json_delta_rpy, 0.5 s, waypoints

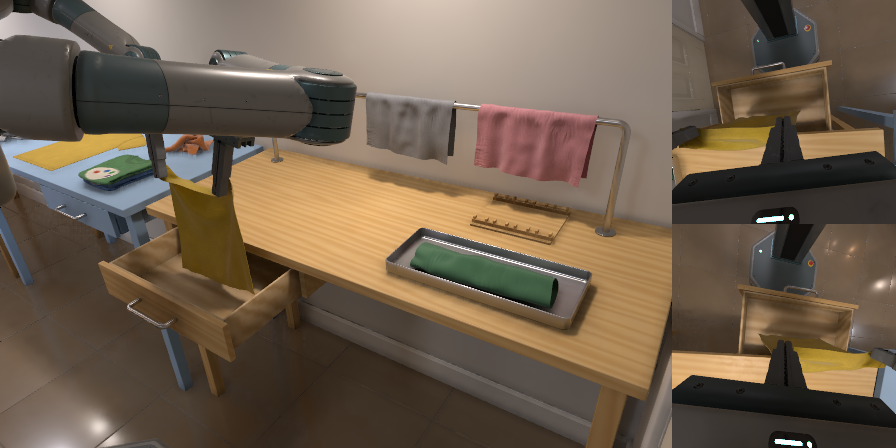R 494 -107 984, -20 18 -96, 3 98 17, 2. L 492 106 984, -21 -18 -96, -3 98 -18, 2. Base. Camera -125 -929 1419, 68 55 -48, 60 -80 -8

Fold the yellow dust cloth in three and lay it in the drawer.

{"right": {"position": {"x": 6.9, "y": -0.1, "z": -27.0}, "rotation": {"roll": -0.1, "pitch": 0.0, "yaw": 0.0}, "grip": 0.03}, "left": {"position": {"x": 6.2, "y": 0.3, "z": -9.1}, "rotation": {"roll": 0.1, "pitch": 0.0, "yaw": 0.1}, "grip": 0.03}}
